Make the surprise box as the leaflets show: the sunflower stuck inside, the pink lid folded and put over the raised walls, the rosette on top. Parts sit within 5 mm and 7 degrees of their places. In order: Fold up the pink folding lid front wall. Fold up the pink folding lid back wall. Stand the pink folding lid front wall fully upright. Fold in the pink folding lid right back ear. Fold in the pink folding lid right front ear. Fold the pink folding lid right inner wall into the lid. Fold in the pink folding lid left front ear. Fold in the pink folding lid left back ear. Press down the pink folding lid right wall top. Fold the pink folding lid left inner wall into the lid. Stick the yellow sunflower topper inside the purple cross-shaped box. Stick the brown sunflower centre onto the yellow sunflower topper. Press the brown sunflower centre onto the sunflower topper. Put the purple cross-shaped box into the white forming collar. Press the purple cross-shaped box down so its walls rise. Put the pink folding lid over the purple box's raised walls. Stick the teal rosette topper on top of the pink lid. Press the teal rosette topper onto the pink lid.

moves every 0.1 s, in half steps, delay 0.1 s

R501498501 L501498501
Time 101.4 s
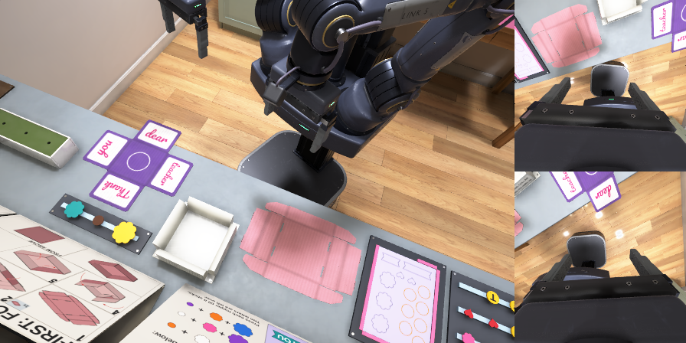C559 R469615407500600500428500570110e500548479 L528611342500600500429500570110e601547371

R501494501 L501494501
R501480501e499482499 L501480501e500482500
R501462501e500464500 L501464501e500464500
R501452501e500456500 L501452501e500458500
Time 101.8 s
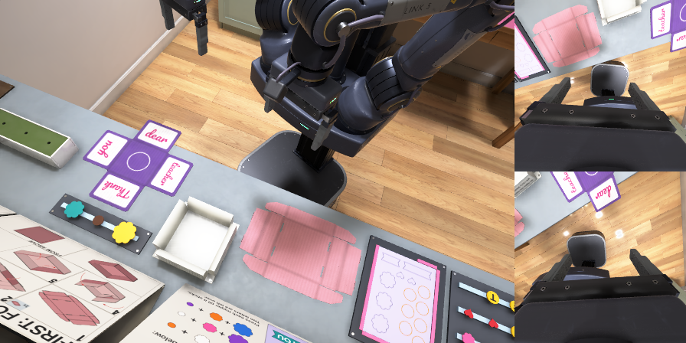C559 R469611407500600500428500570110e500544479 L528606342500600500429500570110e601543371

R501452501e500458500 L503450503e500458500
R501454501e500458500 L503452500e500458500
R503460500e499460499 L503460500e500460500
R503470500e499460499 L501470501e499460499
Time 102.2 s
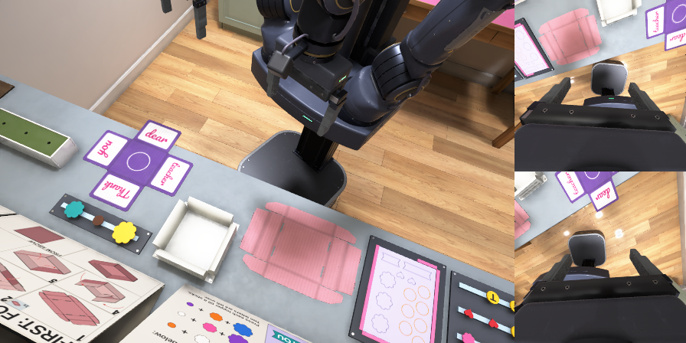C559 R469601407500600500428500570110e500535479 L528596342500600500429500570110e601534371

R501486501e499474499 L501486501e499474499
hold
hold
hold
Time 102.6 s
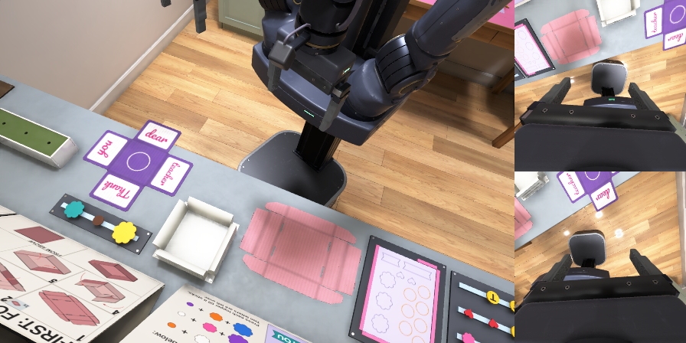C559 R469599407500600500429500570110e500532479 L528595342500600500428500570110e601531370

hold
B501500501
B505501509
B513503523
B521505539
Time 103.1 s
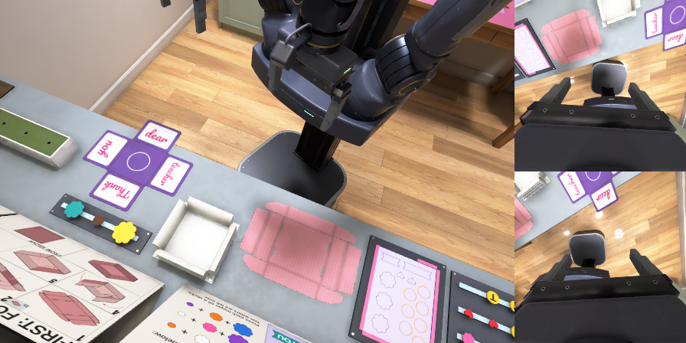C559 R469599404500600500427500568110e498532474 L529594341500600500427500568110e602531369

B529507552
B534509562
B537509567
B537509569
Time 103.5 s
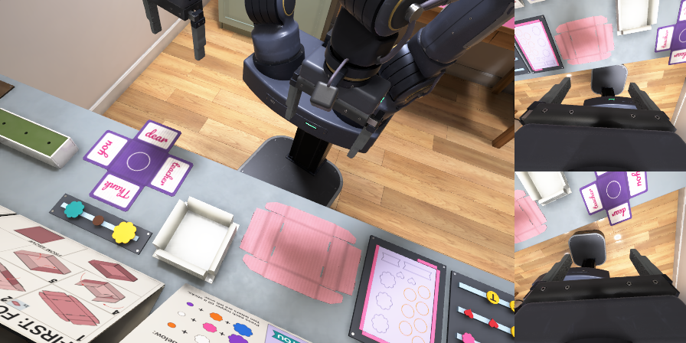C559 R471599375500600500417500556110e486532447 L540595322500600500417500556110e608531362

B535509565
B530508555
B524506543
B515504528
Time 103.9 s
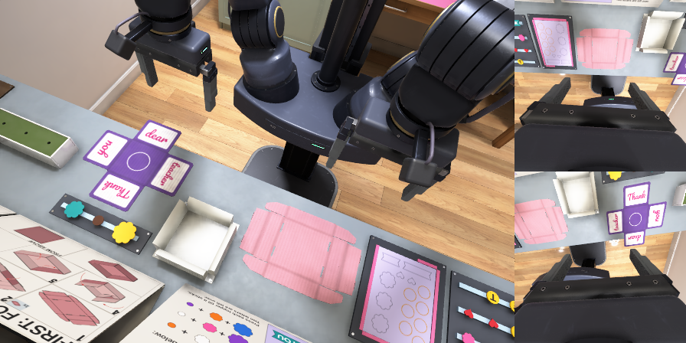C559 R478599343500600500408500539110e481532420 L556595304500600500408500539110e615531357

B506502512
hold
hold
hold
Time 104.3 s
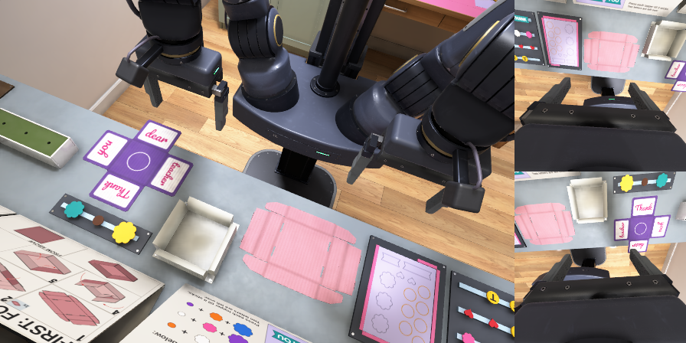C559 R481599338500600500407500536110e480532416 L560594302500600500407500536110e616531357

hold
hold
hold
hold
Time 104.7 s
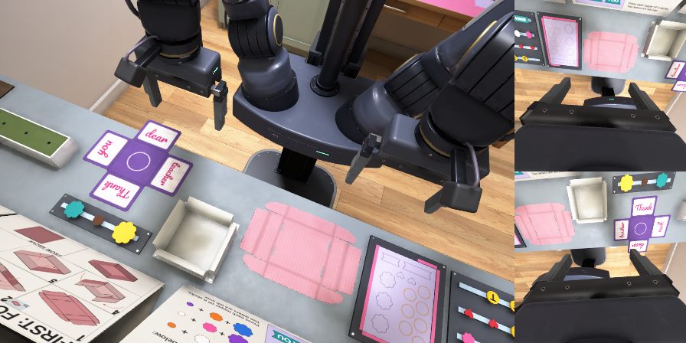C559 R480599338500600500407500536110e480532416 L560595302500600500407500536110e616531357

R532530485498500491460 L502534520500522500460
R564562467492500483460 L501568537500544500460
R577574460491500478460 L502580544500550500460
R577572460491500478500 L503580545501552501500
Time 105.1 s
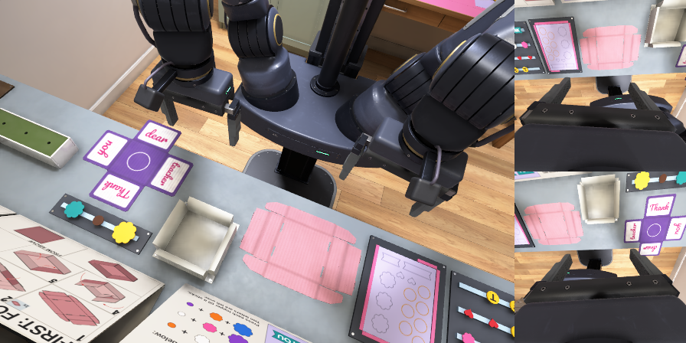C559 R491610332510599496407511536103e479533410 L560607308500600500419500559110e618531358

R576572459490500480460 L502578544501552501500
R579574459490500480460 L502580544500552500460
R574570460491500478460 L500578543500550500500
R574570460491500478460 L502578544501550501500
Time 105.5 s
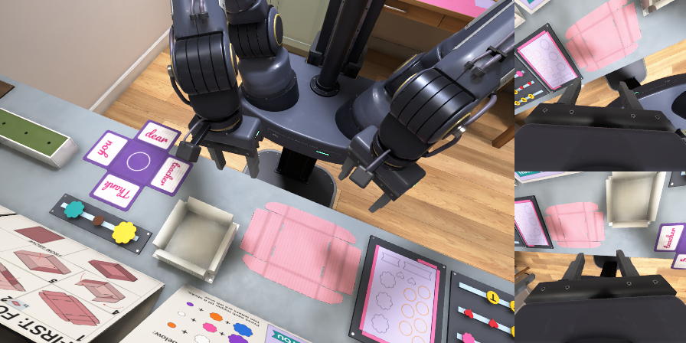C559 R506624324524597491410525535053e478535401 L560623316500600501444500583070e618531357

R574568460490500480460 L503576543501550501500
R576568462490500480469 L502578544500550500500
R574570460491502478500 L502578544500550500500
R574572460491502478500 L502580544500550500500
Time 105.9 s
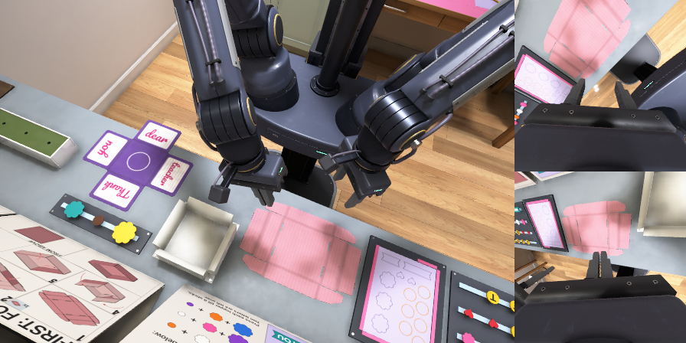C559 R524642314540590485416543533000e475543381 L560643327500600501485499599056e613532352

R573568462490500480500 L500576543501548501500
R573568462490500480500 L500576543501550501500
R572570460491500478500 L502578541500550500500
R567570461491500478500 L501578537500546500500
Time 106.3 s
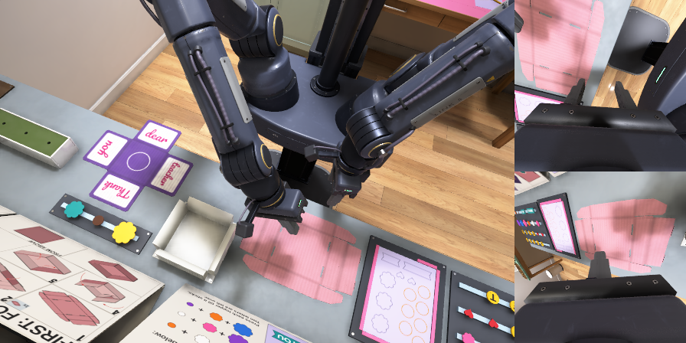C559 R538656306552583480423556530000e474553368 L561658334501600502519498598056e606535345

R550570474492500485500 L501572526500530500500
R529570485496502493500 L501564516499512501500
R513568494497500497500 L501562507
R503562500 L500558503500500500500
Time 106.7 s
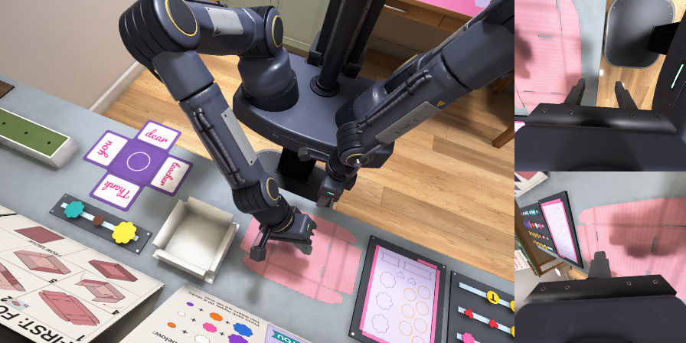C559 R548674301560577477428564528000e471574352 L561676339501600501537499593056e584543336

R500536500 L500532500
R501512501 L501510501
hold
hold
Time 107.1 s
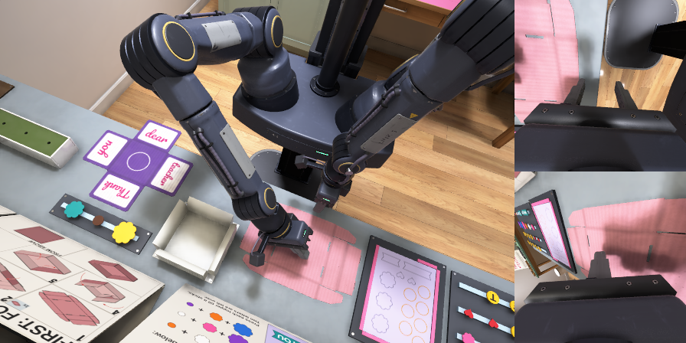C559 R548678301560577477428564528000e471578350 L561680339501600502537498593056e578545335

hold
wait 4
R503508503 L500512500
R503520503500502500500 L500522500
R500526503 L500520500
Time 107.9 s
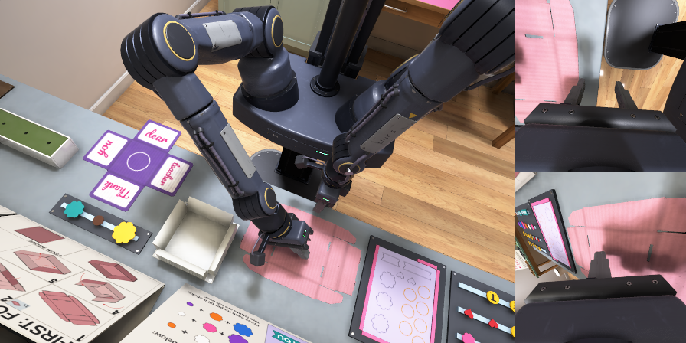C559 R548679301560577477428564528000e471578350 L561681339501600502537498593056e576546335

R500522503 L500512500
R501512501 L499506501
R501510501500500500500 L500504500
L497502494
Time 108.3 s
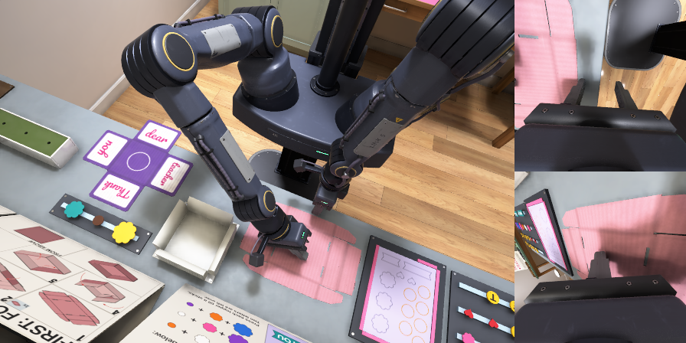C559 R548683301560576476429565528000e470582349 L560684339501600501536499593056e571548335

L496502490
L495498488496500504500
L499492493488500505500
L497486494486500505500
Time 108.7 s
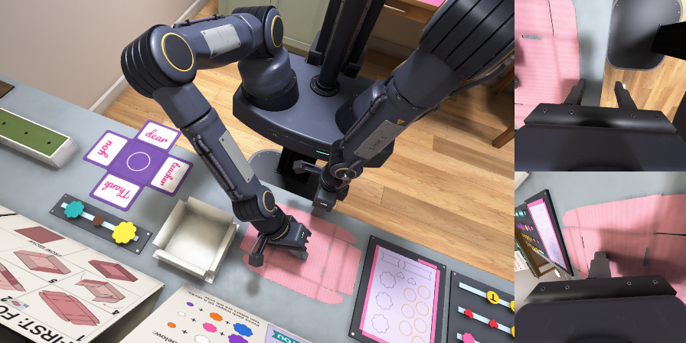C559 R548682300560576476429565528000e470582349 L560684337499600499537501593055e568547339

L495482491484500506500
L495482486485500511500
L492482483489500515500
L493484477500502518500e523490490
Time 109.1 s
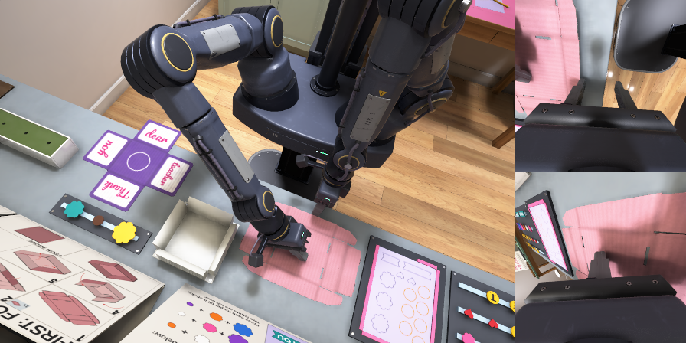C559 R548683300560576475429565528000e470582349 L559681336493599489537512592055e558545354

L493484474510502520500e580484431
L494490476513500518500e601490412
L496496477513500515500e591500424
L497496481511500512500e568506447
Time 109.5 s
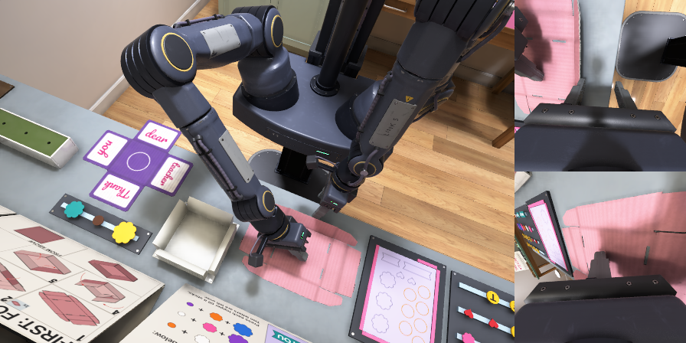C559 R547683300560576475429565528000e470582349 L558678332480598497536510593055e577543339

L497494484512500511500e532504476
L497492484515500514500e505506490
L497490481519500518500e505510485
L498484477520500522500e518510478
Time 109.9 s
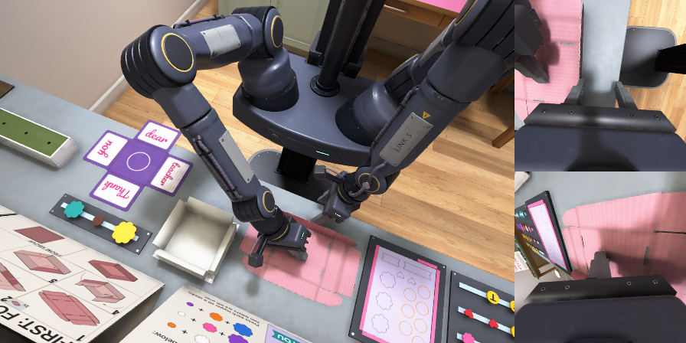C559 R547683300560576475429565528000e470582349 L557677328471595508537504593056e581544334

L500480479514500522500
L498480480507500520500
L495482483502500517500
L495490483496500514500
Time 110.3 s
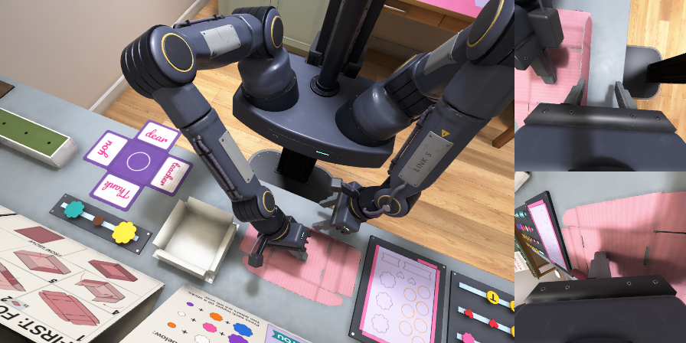C559 R547683300560576475429565528000e470582349 L557674325458589517537500593056e586545331

L494502484491500511500
L495514486490498507500
L497524494491498502500
L500530500493500501500
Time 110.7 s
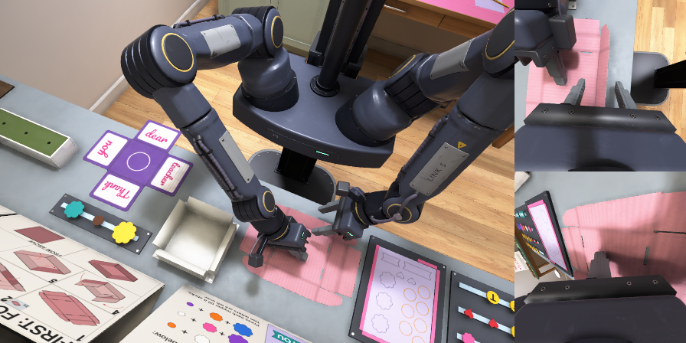C559 R547683300560576475429565528000e470582349 L555675320451586512536508593056e591548326

L500530500491500502500
L500522500
L501510501
hold
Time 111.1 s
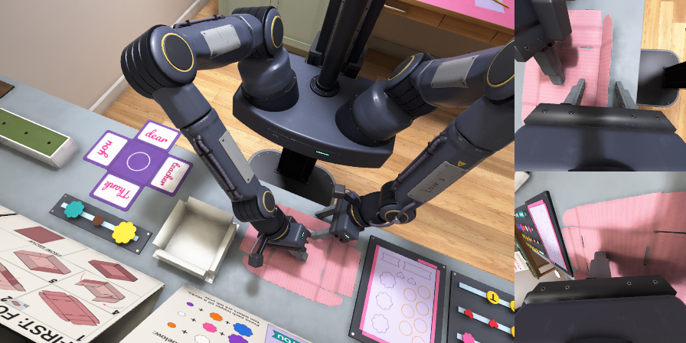C559 R547683300560576475429565528000e470582349 L555680320450586508536512593056e592552322

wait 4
L501498501
hold
hold
hold
L500498497499502501460
L500498494499502501460
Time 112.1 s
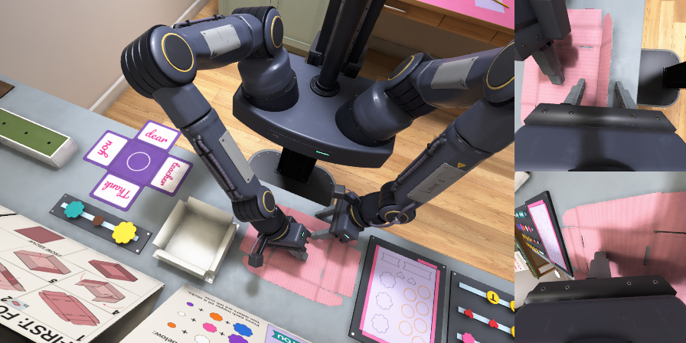C559 R547683300560576475429565528000e470582349 L555681320450586508536512592056e593552321

L500498497500500500460
hold
hold
R504504507 L500500500500500500460
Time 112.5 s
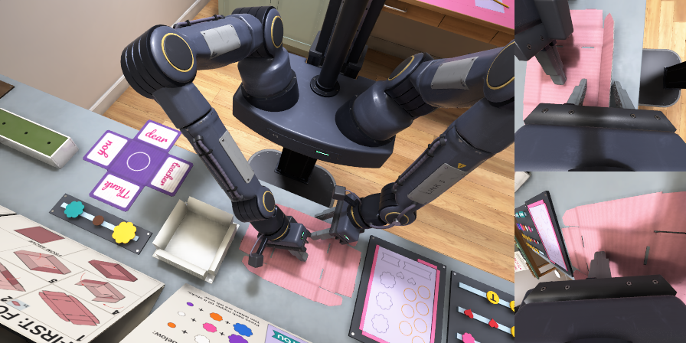C559 R547683300560576475429565528000e470582349 L555680319449586509537512592035e592552322

R503482506 L500500500500500500472
R501460504501496501500 L500500503
R496460501497484508500 L499498520
R490474501494470514500 L501500537
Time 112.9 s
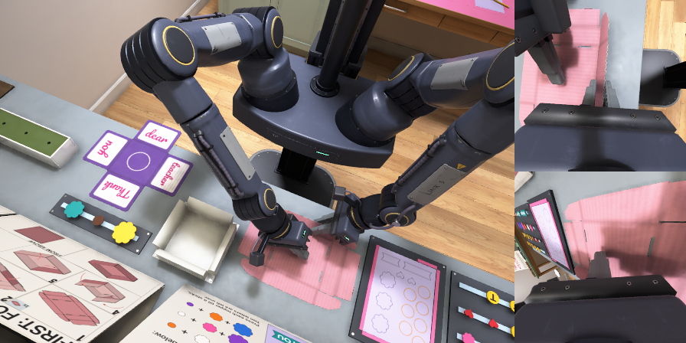C559 R548679300560577476428564528000e471578350 L555680319449586509537512592009e592552322

R487488498492462518500 L513502539
R487494498492458521500 L524502535500502500500
R487496498490456522500 L515502535
R485498498490458522500e520496493 L496502538
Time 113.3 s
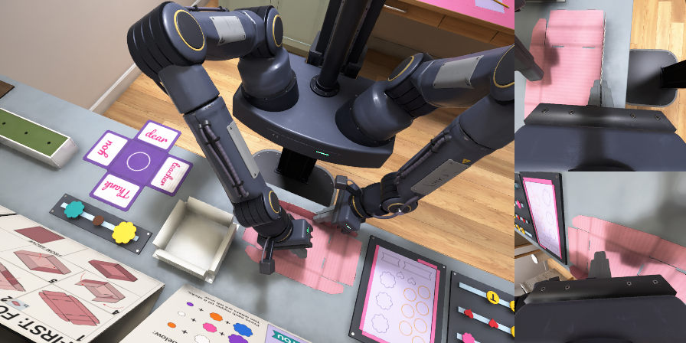C559 R545675300553584489415553499000e477572350 L558680327449586509537513592001e595552322

R483498496490458522500 L479502540
R483498496492456521500 L474502537
R483498496492456521500 L482502524
R483498496490456522500
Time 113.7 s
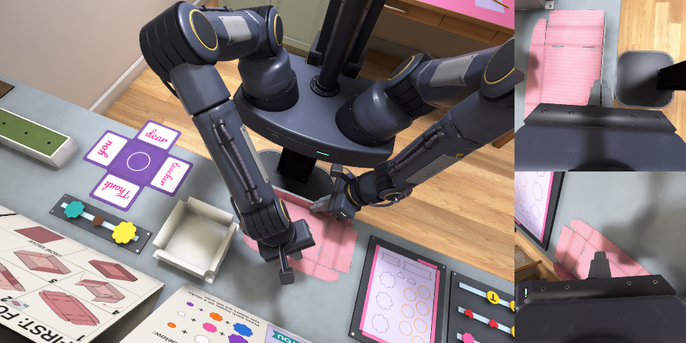C559 R541675299541591499414538467000e481572348 L554680334449586508537513592001e590552323

R483498496490456522500
R482498495490456522500
R482498495490458522500
R482498495490456522500
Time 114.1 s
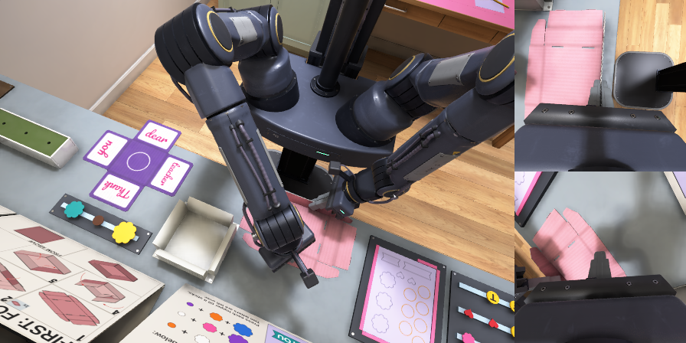C559 R538675298527596503423523440000e486571347 L554680335449586508536512592001e590552323

R482498495490456522500
R483498493490458522500
R485500495492458521500
R485504495492460521500
